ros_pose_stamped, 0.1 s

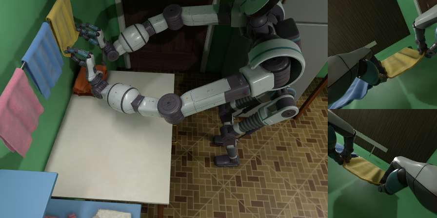R 1037 -90 1148, 86 14 49, -51 11 85, 0, tips 20 43 155, 25 63 155, 4 61 155. L 1035 88 1153, 86 -15 48, 50 10 -86, 0, tips 22 -46 154, 32 -62 155, 5 -60 154. Base. Camera 523 997 1963, 2 -59 -81, -100 -6 1
right_pose: {position: {x: 1.0371, y: -0.0899, z: 1.1475}, orientation: {x: 0.286, y: 0.414, z: 0.602, w: 0.620}}
right_gripper: {position: 0.0000}
right_thumb: {thumb_x: 0.0197, thumb_y: 0.0433, thumb_z: 0.1549}
right_index: {index_x: 0.0254, index_y: 0.0633, index_z: 0.1546}
right_middle: {middle_x: 0.0040, middle_y: 0.0613, middle_z: 0.1550}
left_pose: {position: {x: 1.0349, y: 0.0879, z: 1.1532}, orientation: {x: -0.290, y: 0.418, z: -0.605, w: 0.613}}
left_gripper: {position: 0.0000}
left_thumb: {thumb_x: 0.0216, thumb_y: -0.0455, thumb_z: 0.1543}
left_index: {index_x: 0.0319, index_y: -0.0624, index_z: 0.1549}
left_middle: {middle_x: 0.0053, middle_y: -0.0595, middle_z: 0.1540}
base: {forward: 0.0000, left: 0.0000, turn_left: 0.000}

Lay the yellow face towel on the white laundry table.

right_pose: {position: {x: 1.0074, y: -0.0914, z: 1.1492}, orientation: {x: 0.289, y: 0.422, z: 0.601, w: 0.614}}
right_thumb: {thumb_x: 0.0245, thumb_y: 0.0790, thumb_z: 0.1410}
right_index: {index_x: 0.0289, index_y: 0.0445, index_z: 0.1464}
right_middle: {middle_x: 0.0062, middle_y: 0.0515, middle_z: 0.1498}
left_pose: {position: {x: 1.0058, y: 0.0891, z: 1.1529}, orientation: {x: -0.294, y: 0.424, z: -0.602, w: 0.609}}
left_thumb: {thumb_x: 0.0242, thumb_y: -0.0771, thumb_z: 0.1414}
left_index: {index_x: 0.0284, index_y: -0.0420, index_z: 0.1454}
left_middle: {middle_x: 0.0065, middle_y: -0.0515, middle_z: 0.1495}
base: {forward: 0.0000, left: 0.0001, turn_left: 0.000}
